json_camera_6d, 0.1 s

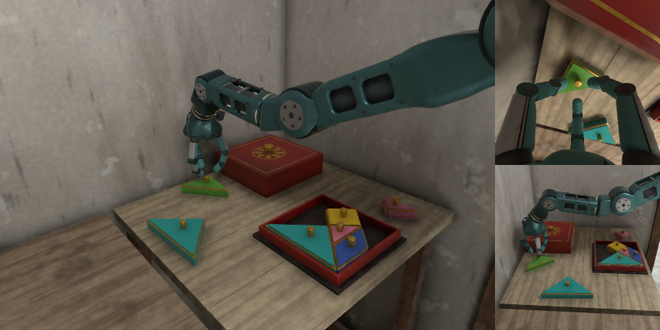R -112 7 973, 2 90 43, 55 34 -76, 38, tips 0 -27 152, 24 14 152, -23 14 152. Base. Camera 489, -3 -91 -42
{"arm": {"position": [-0.112, 0.007, 0.973], "rotation": [0.836, -0.252, 0.487, 0.548, 0.344, -0.762], "gripper": 0.038, "thumb": [0.000, -0.027, 0.152], "index": [0.024, 0.014, 0.152], "middle": [-0.023, 0.014, 0.152]}, "base": [0.000, 0.000, 0.000]}

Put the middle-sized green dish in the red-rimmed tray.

{"arm": {"position": [-0.112, 0.009, 0.974], "rotation": [0.836, -0.252, 0.487, 0.548, 0.344, -0.763], "gripper": 0.033, "thumb": [0.000, -0.023, 0.152], "index": [0.020, 0.012, 0.152], "middle": [-0.019, 0.012, 0.152]}, "base": [0.000, 0.000, 0.000]}
